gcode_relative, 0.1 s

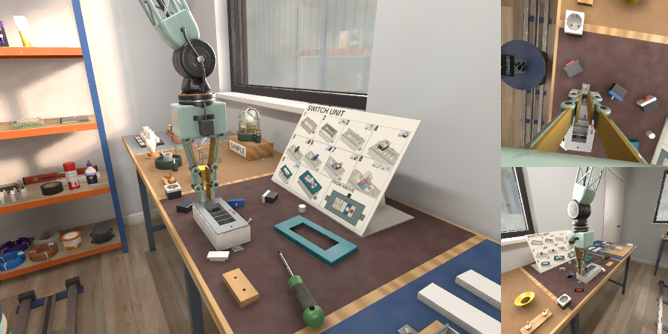R 643 -25 71, 0 0 -100, 100 -1 0, 13. Base. Camera 412 -710 390, 45 83 -33, 87 -49 -3

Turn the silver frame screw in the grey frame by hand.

G91 G1 X2.1 Y-6.8 Z-0.4 A0.0 B0.0 C0.0 S12.6
